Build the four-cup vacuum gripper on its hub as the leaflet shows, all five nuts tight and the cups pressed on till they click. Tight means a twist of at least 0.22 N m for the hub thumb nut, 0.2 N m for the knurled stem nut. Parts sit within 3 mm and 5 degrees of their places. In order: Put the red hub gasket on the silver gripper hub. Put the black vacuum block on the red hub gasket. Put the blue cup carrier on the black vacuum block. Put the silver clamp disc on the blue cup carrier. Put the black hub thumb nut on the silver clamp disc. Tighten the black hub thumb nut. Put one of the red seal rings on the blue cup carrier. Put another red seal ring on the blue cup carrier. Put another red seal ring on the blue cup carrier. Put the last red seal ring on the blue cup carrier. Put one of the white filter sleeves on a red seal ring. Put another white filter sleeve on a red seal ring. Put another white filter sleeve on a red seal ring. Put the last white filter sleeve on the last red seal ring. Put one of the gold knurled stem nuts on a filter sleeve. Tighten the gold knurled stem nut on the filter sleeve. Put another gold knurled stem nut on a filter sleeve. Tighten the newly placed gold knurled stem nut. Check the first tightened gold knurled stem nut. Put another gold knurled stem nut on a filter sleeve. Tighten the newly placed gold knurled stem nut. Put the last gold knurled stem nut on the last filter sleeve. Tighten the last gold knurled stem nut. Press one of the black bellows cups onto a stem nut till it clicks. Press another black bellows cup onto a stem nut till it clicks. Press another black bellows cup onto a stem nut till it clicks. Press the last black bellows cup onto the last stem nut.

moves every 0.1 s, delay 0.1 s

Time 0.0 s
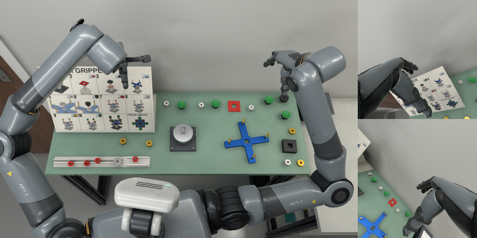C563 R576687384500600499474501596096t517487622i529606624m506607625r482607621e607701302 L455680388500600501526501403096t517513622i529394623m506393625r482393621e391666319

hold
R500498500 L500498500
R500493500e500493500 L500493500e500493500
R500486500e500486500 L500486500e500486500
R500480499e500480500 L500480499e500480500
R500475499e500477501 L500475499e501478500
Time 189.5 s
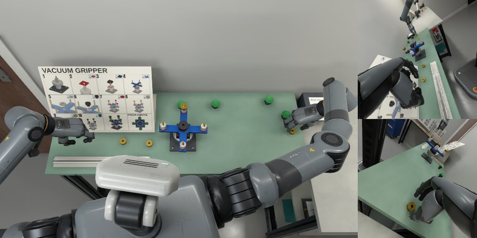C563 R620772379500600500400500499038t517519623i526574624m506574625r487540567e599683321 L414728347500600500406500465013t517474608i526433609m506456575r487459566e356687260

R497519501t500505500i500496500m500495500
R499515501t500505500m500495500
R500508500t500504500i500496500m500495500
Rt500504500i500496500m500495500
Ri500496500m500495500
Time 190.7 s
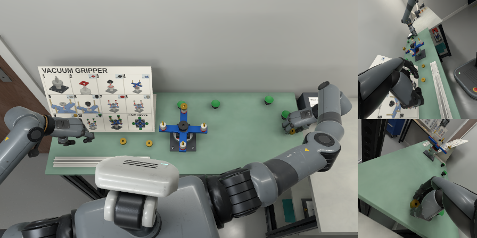C563 R619778379500600500400500499020t517527624i525565624m506562625r487540566e597688323 L414728347500600500406500465013t517474608i526433609m506456575r487459566e356687260

R499499500t501510498i500496499m500495498r500500497
R498488500500499500500t501510498i500495499m500495498r500500497
R496474500500496500500r500500497
R484459499501490500500t501511497m500494498r500500497
R468452497500485500500t501512497r500500497
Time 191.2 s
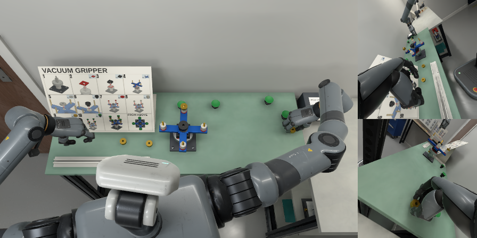C563 R618771379500600500400500495019t517528623i525565624m506562625r487540561e601678319 L414729348500600500406500465013t517474608i526433609m506456575r487459566e356687260

R454453496500479500500
R444458495499475501500i500494498r500501498
R438464495499472501500
R437469495499470500500
R436472494500468500500r500501499
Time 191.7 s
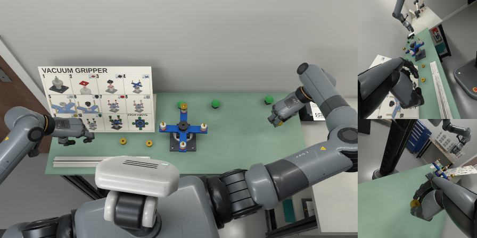C563 R590748377501600500412501453018t517529623i525564624m506562625r487541558e602658315 L413729347500600500406500465013t517474608i526433609m506456575r487459566e356687260

R435474494500468501500
R434476494499469501500
R433479494499469500500r500501499e497523517
R434482494500471500500
R433484495500473501500
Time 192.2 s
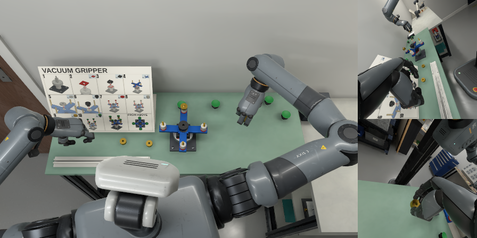C563 R555735372501600500454500411018t517529623i525564624m506562625r486542557e600665323 L414728347500600500406500465013t517474608i526433609m506456575r487459566e356687260

R437488495499478501500
R442491495499482500500e479527534
R454497495500487500500e481512528
R468502497500492501500 L500500500
R484508498500497501500
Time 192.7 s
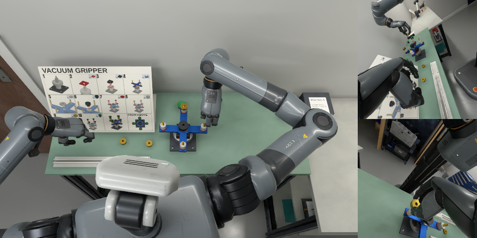C563 R525731369501600500487500401018t517529623i525564624m506562625r486543556e589678338 L413729348500600500406500465013t517474608i526433609m506456575r487459566e356687260

R496512499
R501510499
R501504500
hold
hold
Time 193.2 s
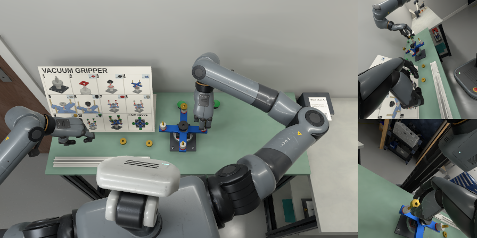C563 R523735369500600500489500401018t517529623i525564624m506562625r486543556e589680339 L414728348500600500406500465013t517474608i526433609m506456575r487459566e356687260

R500500500
hold
hold
hold
R500504500
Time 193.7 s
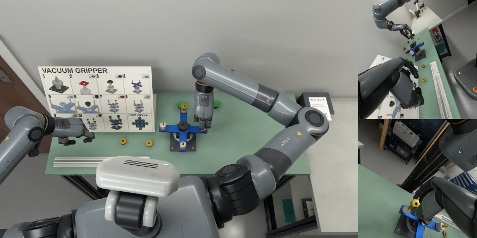C563 R523735369500600500488500401018t517529623i525564624m506562625r486543556e589680339 L414728348500600500406500465013t517474608i526433609m506456575r487459566e356687260

R499507500
R499509500
R500508500
R501505500
hold
